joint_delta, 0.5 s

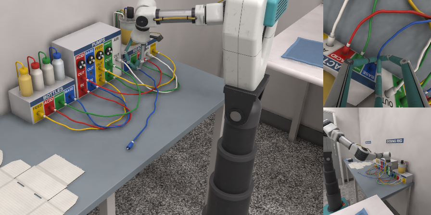R joints 34 47 -44 79 49 -73 -63, 619 -453 823, 21 -4 -98, 11 99 -2, 2, tips 0 -6 200, 8 5 200, 4 5 194. Torso joints 493. Base. Camera -275 1092 1795, 37 -75 -55, -89 -46 3

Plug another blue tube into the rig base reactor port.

R494503503507496509502538t500527488i469481484m516484490 B500500500
